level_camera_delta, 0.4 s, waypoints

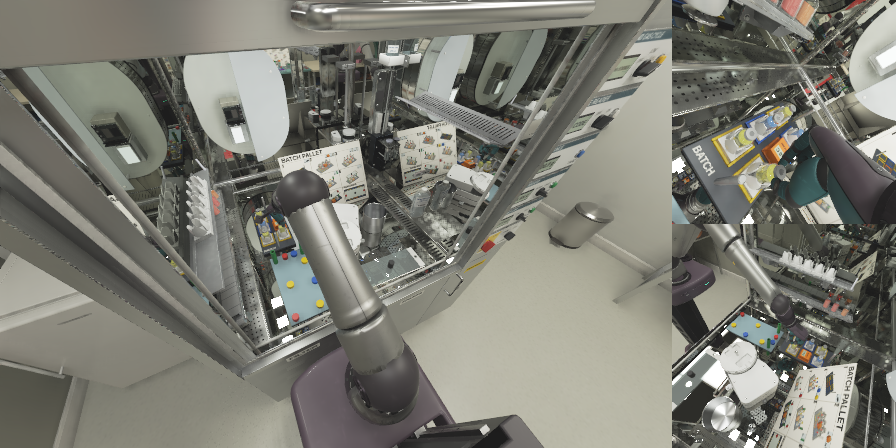R -239 691 677, 13 99 10, -71 2 70, 8, tips 15 28 124, 16 59 126, 7 45 63, -10 42 56, -22 42 51. Base. Camera 785, 0 72 70, 100 0 0

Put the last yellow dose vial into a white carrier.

R500515500500500500492t501511497i502489496m500500500r500500500l501499501 B500500500
